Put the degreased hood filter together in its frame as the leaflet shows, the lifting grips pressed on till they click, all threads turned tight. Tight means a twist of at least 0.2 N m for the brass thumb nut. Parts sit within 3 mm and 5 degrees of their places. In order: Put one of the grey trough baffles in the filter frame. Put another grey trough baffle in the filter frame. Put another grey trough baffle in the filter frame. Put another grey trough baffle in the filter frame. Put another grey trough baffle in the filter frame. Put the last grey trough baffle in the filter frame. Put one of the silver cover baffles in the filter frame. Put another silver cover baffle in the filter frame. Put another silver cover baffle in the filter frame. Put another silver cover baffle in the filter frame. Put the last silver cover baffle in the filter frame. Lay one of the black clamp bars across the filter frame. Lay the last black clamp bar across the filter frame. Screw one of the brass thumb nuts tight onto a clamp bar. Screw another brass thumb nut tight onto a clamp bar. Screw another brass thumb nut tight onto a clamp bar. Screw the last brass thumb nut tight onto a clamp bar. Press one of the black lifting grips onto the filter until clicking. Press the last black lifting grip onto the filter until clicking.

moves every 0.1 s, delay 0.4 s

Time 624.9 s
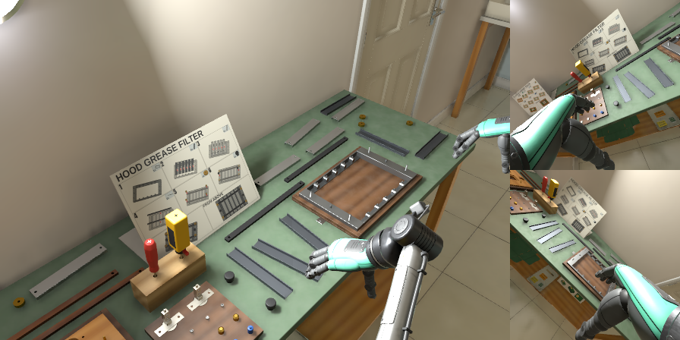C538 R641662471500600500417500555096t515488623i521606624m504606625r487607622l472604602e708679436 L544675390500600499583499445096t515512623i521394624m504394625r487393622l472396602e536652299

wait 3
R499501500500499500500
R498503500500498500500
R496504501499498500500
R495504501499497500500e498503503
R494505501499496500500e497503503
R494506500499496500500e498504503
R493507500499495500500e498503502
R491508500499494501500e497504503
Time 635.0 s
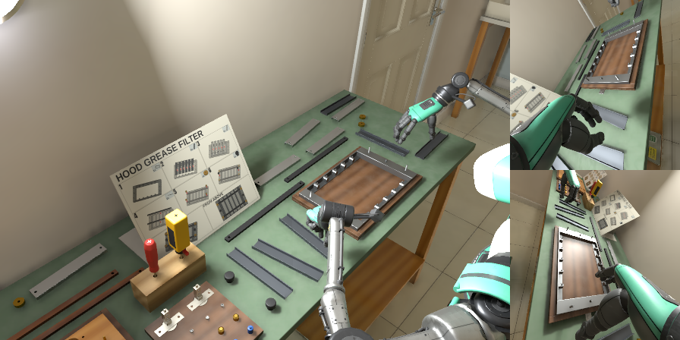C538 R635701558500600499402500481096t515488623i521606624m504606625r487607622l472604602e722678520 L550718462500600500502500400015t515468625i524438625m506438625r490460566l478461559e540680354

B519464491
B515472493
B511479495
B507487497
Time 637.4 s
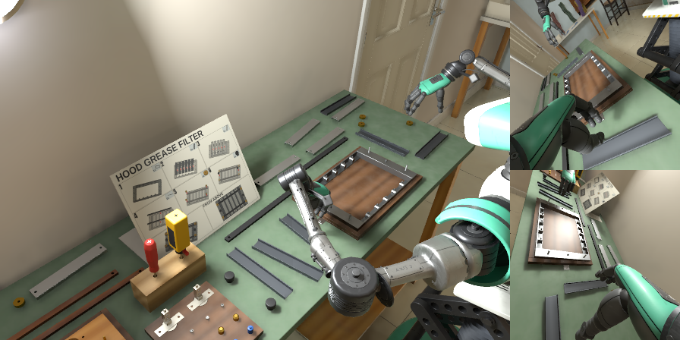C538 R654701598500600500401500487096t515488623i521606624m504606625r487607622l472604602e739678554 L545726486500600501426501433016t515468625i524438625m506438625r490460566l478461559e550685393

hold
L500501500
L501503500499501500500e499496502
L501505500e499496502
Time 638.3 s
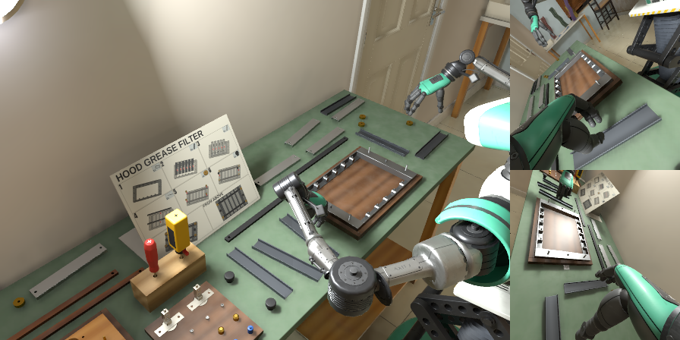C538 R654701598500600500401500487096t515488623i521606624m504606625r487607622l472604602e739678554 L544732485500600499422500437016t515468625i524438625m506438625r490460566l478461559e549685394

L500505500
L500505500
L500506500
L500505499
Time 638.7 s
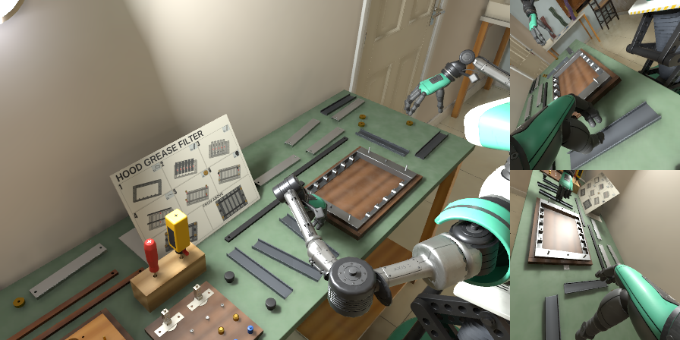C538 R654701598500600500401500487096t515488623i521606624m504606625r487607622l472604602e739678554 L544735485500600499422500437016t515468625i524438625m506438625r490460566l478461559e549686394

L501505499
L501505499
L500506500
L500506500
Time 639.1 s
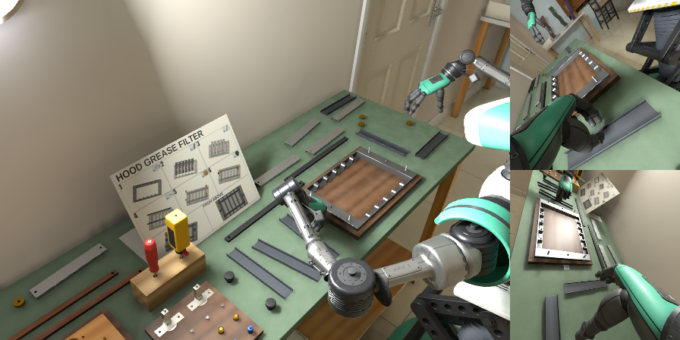C538 R654701598500600500401500487096t515488623i521606624m504606625r487607622l472604602e739678554 L544737485500600499422500437016t515468625i524438625m506438625r490460566l478461559e549686394

L500500500
hold
hold
hold
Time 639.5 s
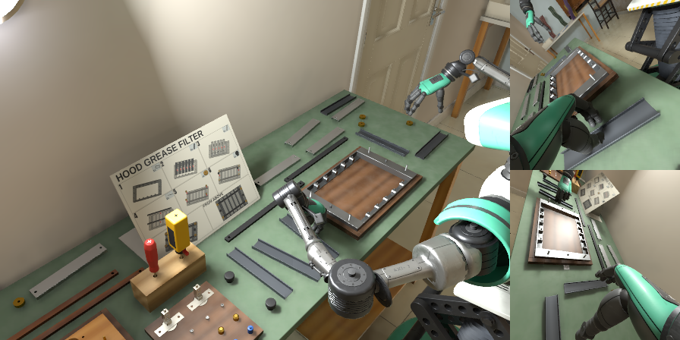C538 R654701598500600500401500487096t515488623i521606624m504606625r487607622l472604602e739678554 L544739485500600499423500437015t516468625i524438625m506438625r490460566l478461559e550687394

Lt499500500
hold
Lt499498500m500501500
Lt500494500i500505500m500505500
hold
Lt500494500i500505500m500505500
Lt500494500i500505500m500505500
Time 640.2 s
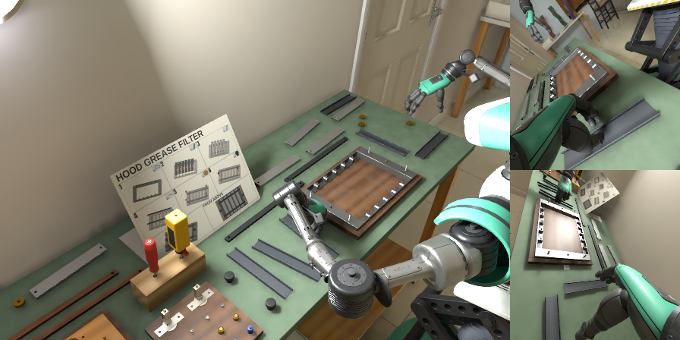C538 R654701598500600500401500487096t515488623i521606624m504606625r487607622l472604602e739678554 L544739485500600499422500437016t515468625i524438625m506438625r490460566l478461559e549687394

Lt500494500i500505500m500505500
Lt500495500i500506500m500505500
Lt500494498i499502499m500502499
Lt501490496i498503498m500503498r500500497l501500498
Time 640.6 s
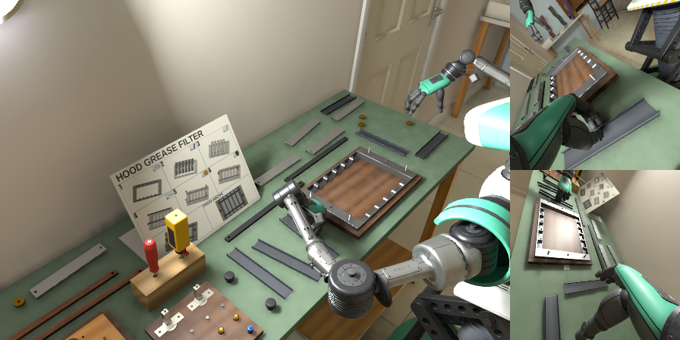C538 R654701598500600500401500487096t515488623i521606624m504606625r487607622l472604602e739678554 L544739485500600499423500437006t515463625i524443625m506443625r490460566l478461559e550687394

L500496500t501489495i498503497m500503497
L500489500t501488496i499506498m499505497r500500497l501499497
L503476504t501489497r500500497
L507463508500499501500l501500498
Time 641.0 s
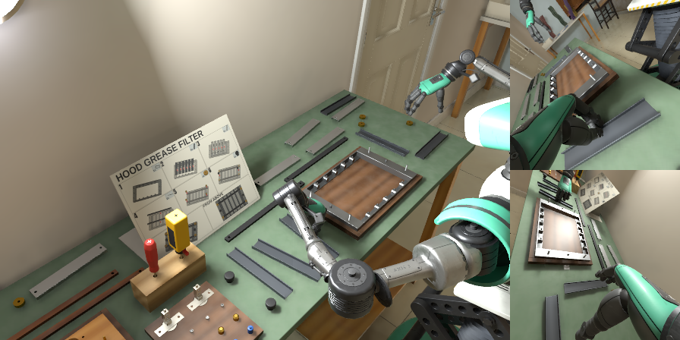C538 R654701598500600500401500487096t515488623i521606624m504606625r487607622l472604602e739678554 L544739485500600499422500437000t515460626i525447626m506447626r490460566l478461559e549687394

L517460521500498501500r500500497l500500498
L529467536500496501500
L539481549499495501500r500499497l500500498e492494537
L543492554499495501500e493495543
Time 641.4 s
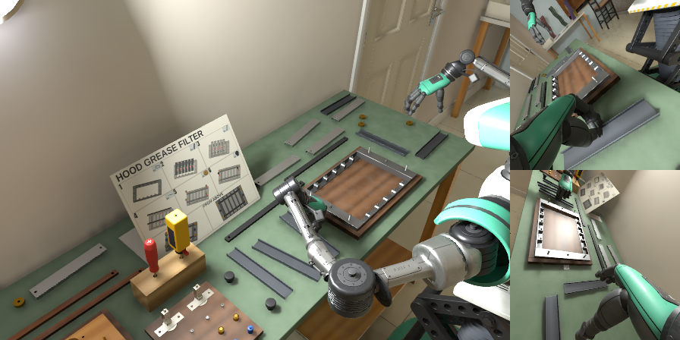C538 R654701598500600500401500487096t515488623i521606624m504606625r487607622l472604602e739678554 L544736485500600499423500437000t515459624i524446626m506446625r490460562l479460556e549686394

L542501551499495501500r500499498l500499498e496498543
L537507545500496501500e499501539
L526510532501497501500
L514513516501498500500t501489496m500505498r500499499l500499499
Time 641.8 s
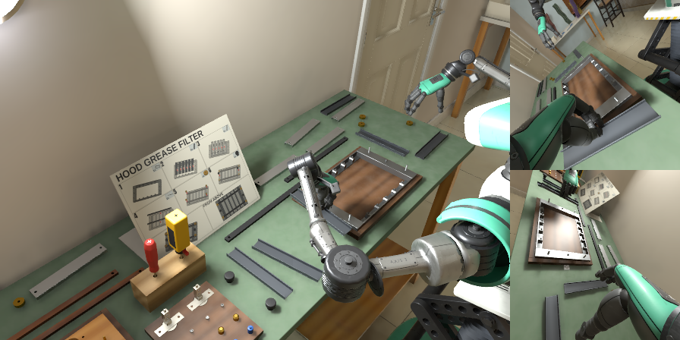C538 R654701598500600500401500487096t515488623i521606624m504606625r487607622l472604602e739678554 L555722498499600499426498433000t515459625i524447626m506446625r490459559l479460554e547684403

L504512505
hold
hold
hold
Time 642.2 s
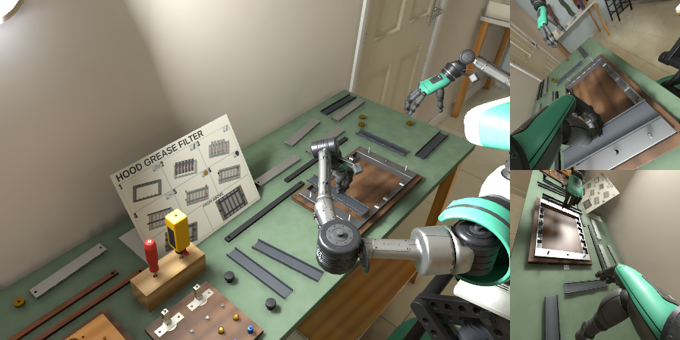C538 R654701598500600500401500487096t515488623i521606624m504606625r487607622l472604602e739678554 L569724516497600497429496429000t515459625i524447626m506446625r490459557l478459552e546683420

hold
L500501499
L500503499499499501500
L500504499498498501500
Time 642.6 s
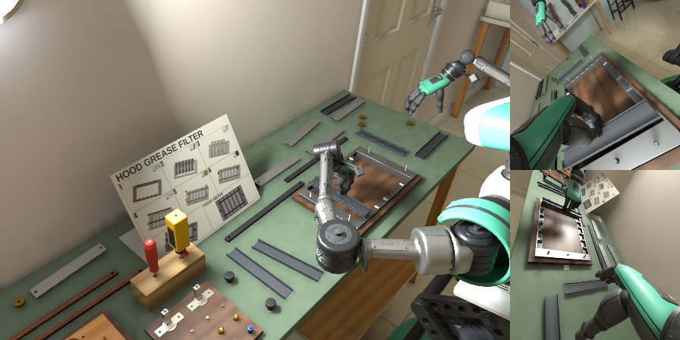C538 R654701598500600500401500487096t515488623i521606624m504606625r487607622l472604602e739678554 L570727518498600498430497429000t515459625i524447626m506446625r490458556l478458551e546685420

L500504499498498501500
L500504499
L500505499
L500506500
L500506500
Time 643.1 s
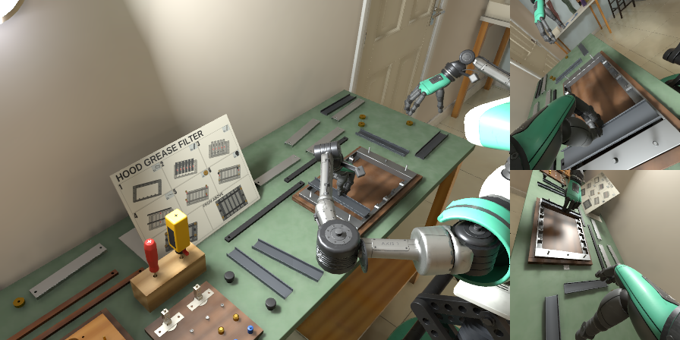C538 R654701598500600500401500487096t515488623i521606624m504606625r487607622l472604602e739678554 L570728517497600496431495428000t515459625i524447626m506446625r490458556l478458551e546685420

L500505500
L500505500
L500505499
L500505499
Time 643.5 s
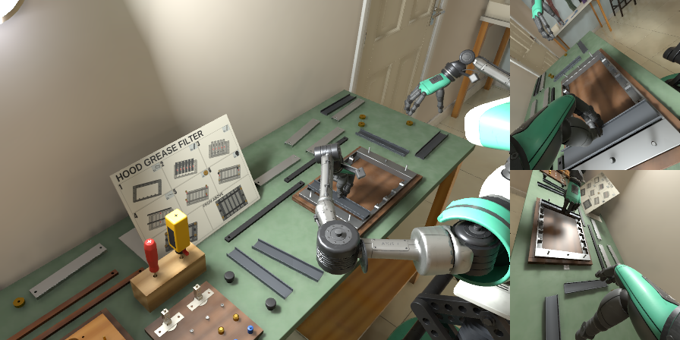C538 R654701598500600500401500487096t515488623i521606624m504606625r487607622l472604602e739678554 L570730517496600495432494427000t515459625i524447626m506446625r490458556l478458551e546685420

L500505500
L500506500
L501506500
L500505500
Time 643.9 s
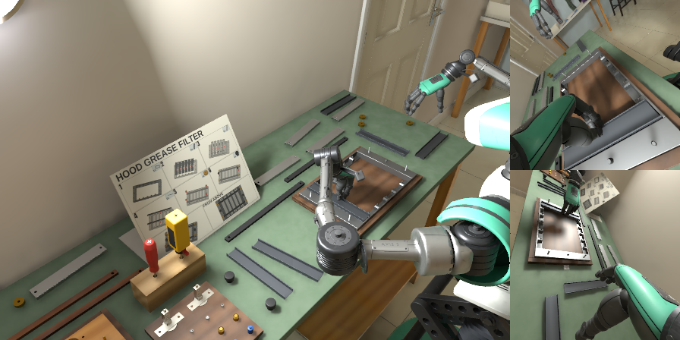C538 R654701598500600500401500487096t515488623i521606624m504606625r487607622l472604602e739678554 L570732517496600495432494427000t515459625i524447626m506446625r490458556l478458551e546686420

L500504500
L500504500
L500504500
L500504500
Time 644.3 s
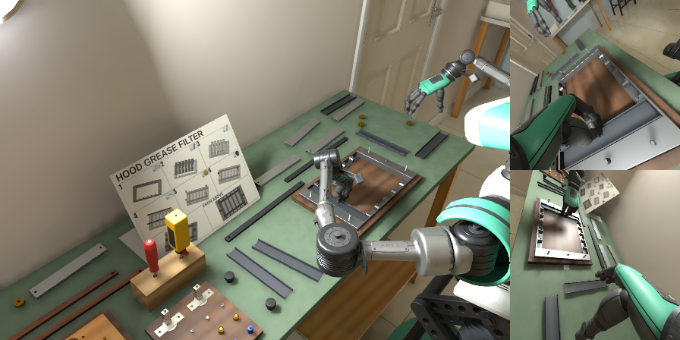C538 R654701598500600500401500487096t515488623i521606624m504606625r487607622l472604602e739678554 L570735517497600495432494427000t515459625i524447626m506446625r490458556l478458551e546687420

L500499500
hold
hold
hold
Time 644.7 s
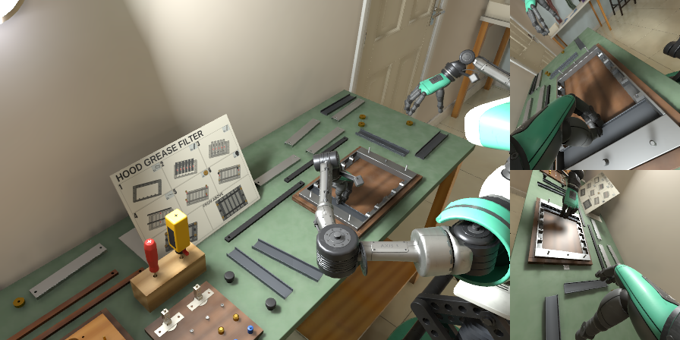C538 R654701598500600500401500487096t515488623i521606624m504606625r487607622l472604602e739678554 L570737517497600496432494427000t515459625i524447626m506446625r490458556l478458551e546688420

hold
L500500499
Lt501492497i499504498m500504498r500499500
Lt500497499i500501499m500501499
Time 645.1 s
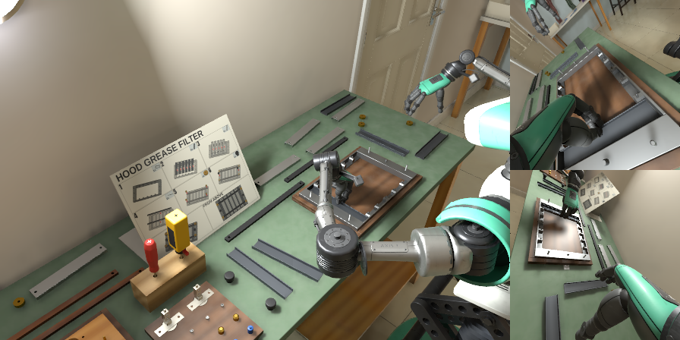C538 R654701598500600500401500487096t515488623i521606624m504606625r487607622l472604602e739678554 L570737517496600495432494427000t515459625i524447626m506446625r490458556l478458551e546688420

Lt500501500i500499500m500499500r500501500
Lt500501500i500499500m500499500r500501500
Lt500502500i500498500m500498500
Lt500502500i500497500m500497500
Lt500504500i500496500m500496500r500500501l500501501
Lm500498500r500502503l500500503
Li499499500r500501506l500501504
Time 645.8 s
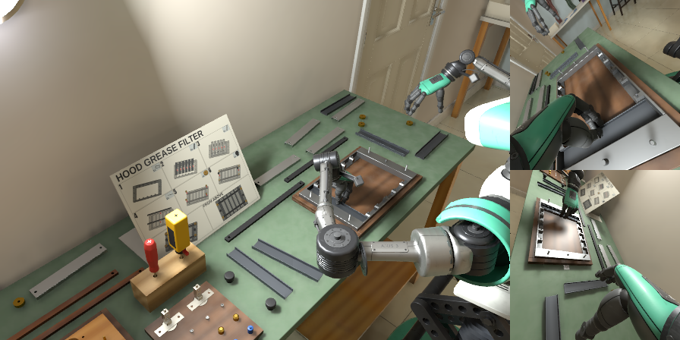C538 R654701598500600500401500487096t515488623i521606624m504606625r487607622l472604602e739678554 L570737517496600495432494427001t515461625i524445625m506445625r490458556l478458551e546688420

Ll501503504
Lr500500503l501502504
Lr500500502l501501503
L500498500r500500502
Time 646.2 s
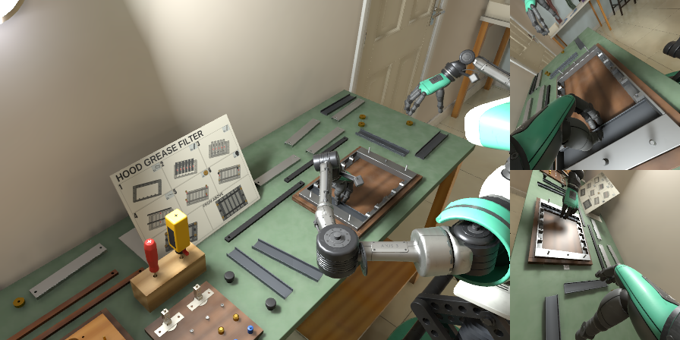C538 R654701598500600500401500487096t515488623i521606624m504606625r487607622l472604602e739678554 L570737517496600495432494427008t515465625i524442625m506441625r491459559l478458553e546688420

L500493500l500500502
L499485499r499500502
L494474493
L486466485
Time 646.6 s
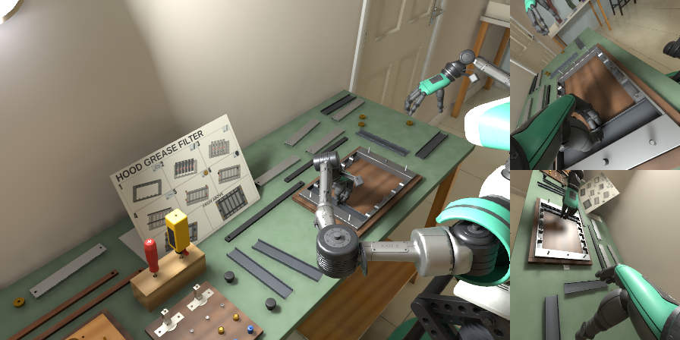C538 R654701598500600500401500487096t515488623i521606624m504606625r487607622l472604602e739678554 L570737517496600495432494427009t515465625i523442625m506441625r491460563l479461558e546688420

L473469472500500499500r500500501
L462479461e501492463
L455489455501500499500e503495459
L453495453501500499500e505496460
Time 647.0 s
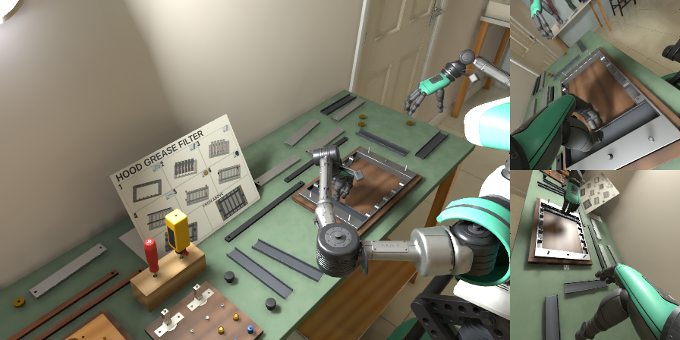C538 R654701598500600500401500487096t515488623i521606624m504606625r487607622l472604602e739678554 L569729515496600496432494427009t515465625i523442625m506441625r490460565l478461560e546686419

L453500452
L453500453500500499500
L454500453
L454500452
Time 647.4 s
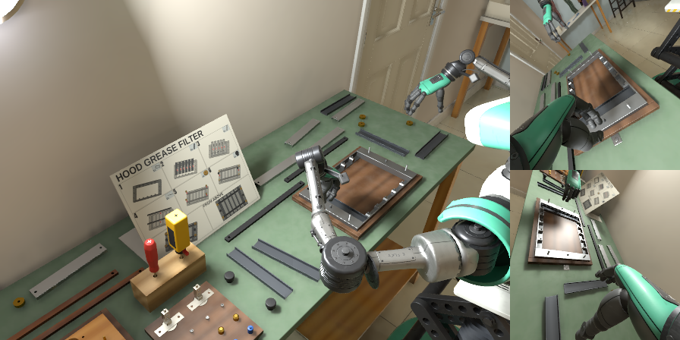C538 R654701598500600500401500487096t515488623i521606624m504606625r487607622l472604602e739678554 L553721500497600497432496427009t515465625i523442625m506441625r490460566l478461560e547683406

L453500452500500500500
L453501453500500499500
L454504453500500499500e503496492
L456508455
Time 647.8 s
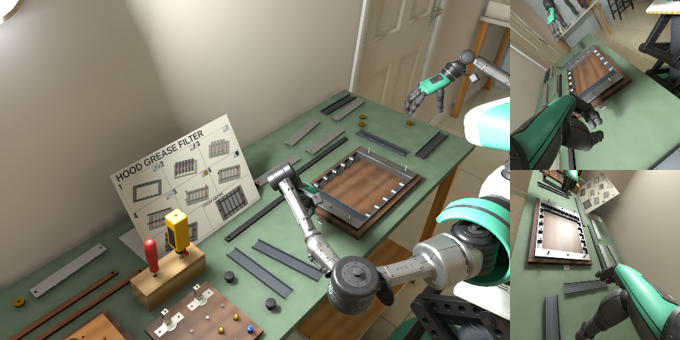C538 R654701598500600500401500487096t515488623i521606624m504606625r487607622l472604602e739678554 L535721481499600498432498427009t515465625i523442625m506441625r490460566l478461560e550683393

L462516462500501500500
L472524471
L485525485
L494519495
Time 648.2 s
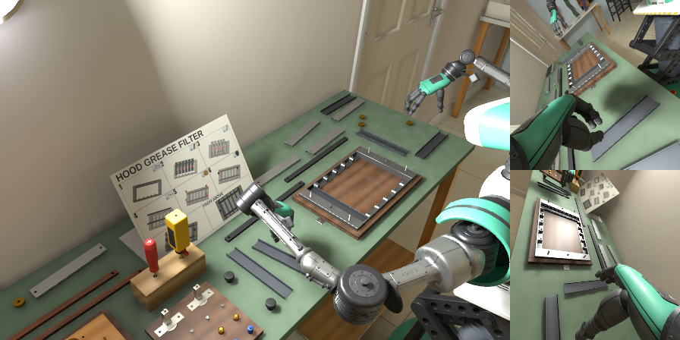C538 R654701598500600500401500487096t515488623i521606624m504606625r487607622l472604602e739678554 L516722462500600499432500427009t515465625i523442625m506441625r490460566l478461560e552682387

L500510500
L501503500
hold
L500500500
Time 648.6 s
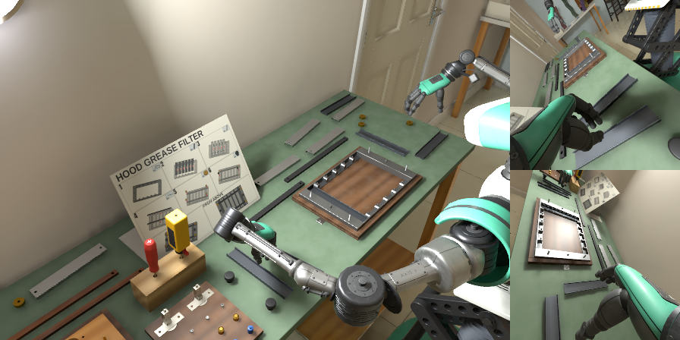C538 R654701598500600500401500487096t515488623i521606624m504606625r487607622l472604602e739678554 L506731452501600500431500427009t515465625i523442625m506441625r490460566l478461560e552684387

hold
L500501500t500503499i500496500m500496500
L500502501
L501503501501500500500
L501504501
L501504500
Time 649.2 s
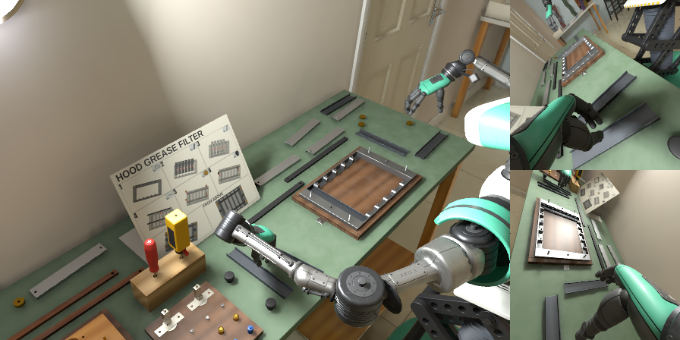C538 R654701598500600500401500487096t515488623i521606624m504606625r487607622l472604602e739678554 L506733452500600499431500427009t515465625i523442625m506441625r490460566l478461560e552684387

L500505500
L500505500
L500506500
L500505500
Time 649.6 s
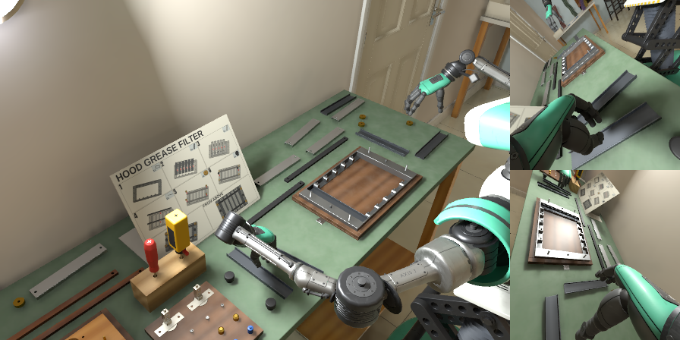C538 R654701598500600500401500487096t515488623i521606624m504606625r487607622l472604602e739678554 L506734452500600500431500427015t515468624i523438625m506437625r490460566l478461560e552685387

L500506500
L500505500
L501506500
L501505500
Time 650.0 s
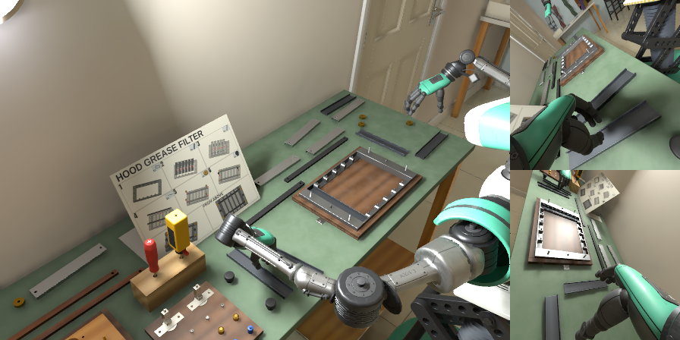C538 R654701598500600500401500487096t515488623i521606624m504606625r487607622l472604602e739678554 L506736452500600500431500427015t515468624i523438625m506437625r490460566l478461560e552685387

L500505500
L500500500
Lt500501501
hold
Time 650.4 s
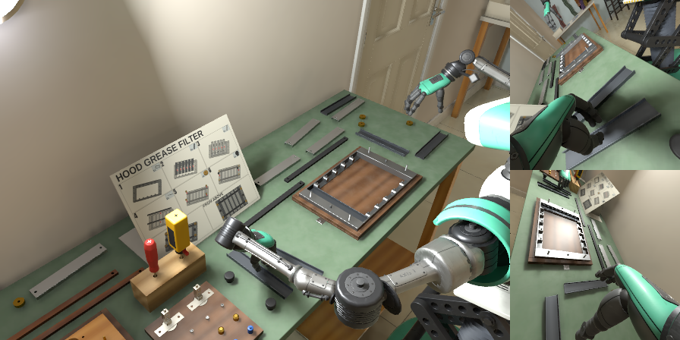C538 R654701598500600500401500487096t515488623i521606624m504606625r487607622l472604602e739678554 L506739453500600500431500427015t515468624i523438625m506437625r490460566l478461560e552686387

hold
L500500499
Lt500501500
Lt500499500i500501500m500501500
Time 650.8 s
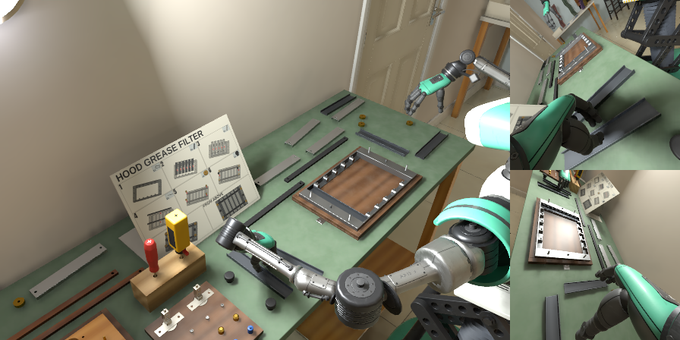C538 R654701598500600500401500487096t515488623i521606624m504606625r487607622l472604602e739678554 L506739453500600500431500427015t515468624i523438625m506437625r490460566l478461560e552686387

Lt500495500i500505500m500505500
hold
Lt500495500i500505500m500505500
Lt500495500i500505500m500505500
Lt500495500i500505500m500505500
Lt500494500i500505500m500505500
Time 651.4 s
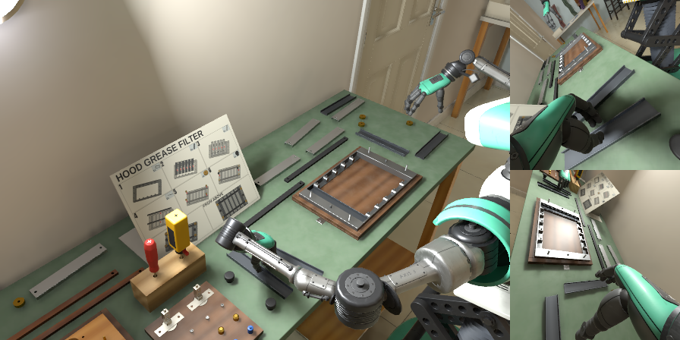C538 R654701598500600500401500487096t515488623i521606624m504606625r487607622l472604602e739678554 L506739452500600500431500427013t515467625i524439626m506439625r490460566l478461560e552686387

Lt500497499i500502499m500501499
Lt501493497i499503498m500503498r500500498l501500498
L499496500t501491496i499504498m500503497r500500497
L500489500t501490496i499506498m499505498r500500497l501500497
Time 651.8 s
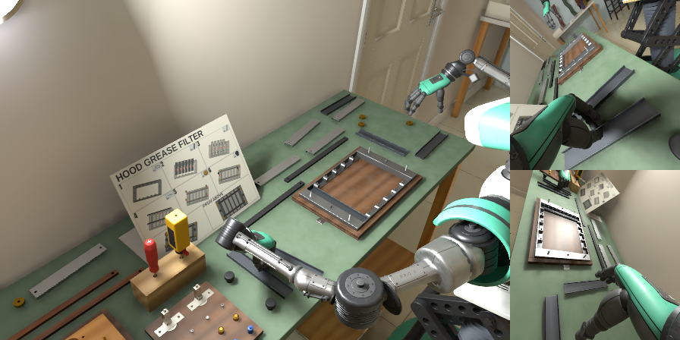C538 R654701598500600500401500487096t515488623i521606624m504606625r487607622l472604602e739678554 L506739452500600500431500427002t515462625i524445626m506445626r490460566l478461560e552686387

L503476503r500500497
L508464507r500500497l501500497
L519462519t501490497m500505498r500500497
L531468532
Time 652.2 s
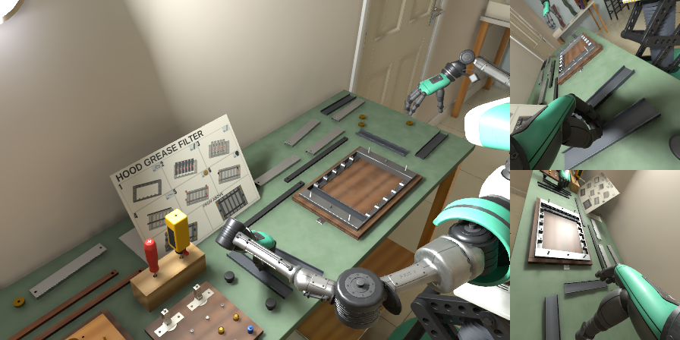C538 R654701598500600500401500487096t515488623i521606624m504606625r487607622l472604602e739678554 L506739452500600500431500427000t515460624i524446625m507446625r490460564l479461558e552686387

L541480542499500500500r500499497l500500498
L544489546
L546496546e496499510
L546499546500501500500r500499498l500499499e495498513
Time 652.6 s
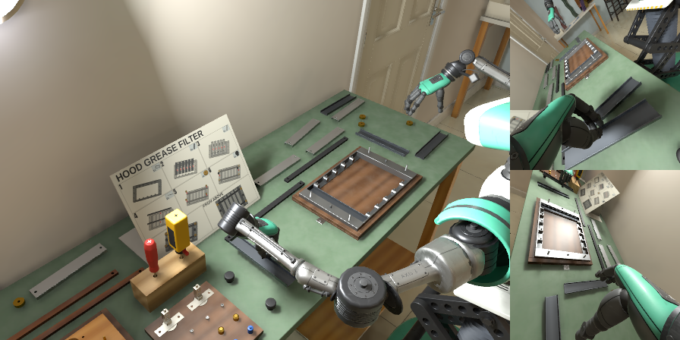C538 R654701598500600500401500487096t515488623i521606624m504606625r487607622l472604602e739678554 L509727456500600500431500427000t515460624i524447625m506447625r490460561l479461555e552684386

L546499546
L546500547
L546499547r499499499l500499499
L546500547500500500500
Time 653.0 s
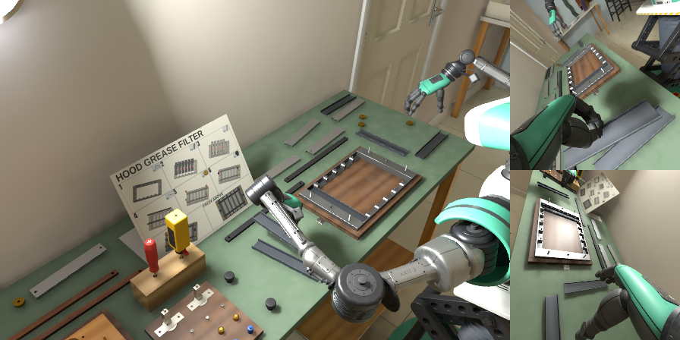C538 R654701598500600500401500487096t515488623i521606624m504606625r487607622l472604602e739678554 L527721473500600499431499428000t515460624i524447625m506447625r490459558l479461553e551683389

L546499546e494501536
L546499546e495499539
L546500546e497499542
L546503546500501501500e500501545
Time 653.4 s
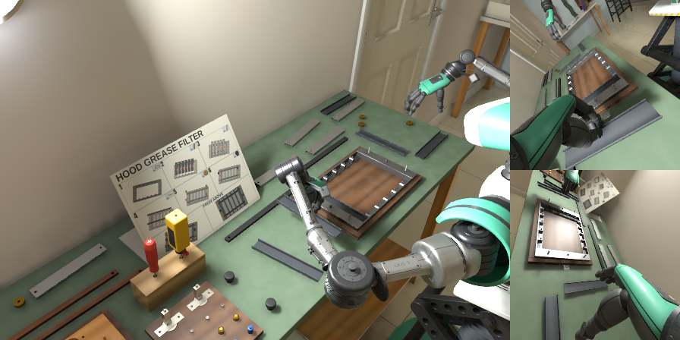C538 R654701598500600500401500487096t515488623i521606624m504606625r487607622l472604602e739678554 L545721492499600498430498428000t515460624i524447625m506447625r490458557l478459552e548684398

L542505543e503501544
L536509537e505502538
L524514525
L511515512
